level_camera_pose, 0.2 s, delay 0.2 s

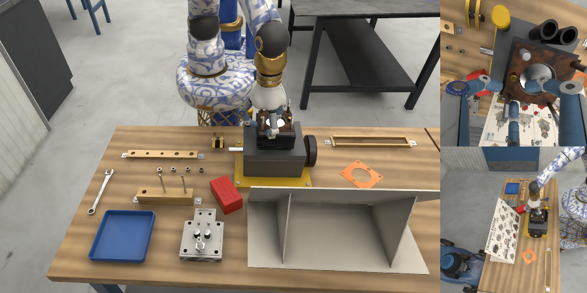R 100 531 606, 0 100 0, 95 -1 -32, 40, tips 0 -28 133, 24 14 132, -24 14 132. Base. Camera 1450, -3 70 71, 100 4 0
R525633402500600500595499468040t500500500i500500500m500500500 B500500500

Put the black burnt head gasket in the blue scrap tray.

R525633402501600500595499468027t500506500i494496500m506496500
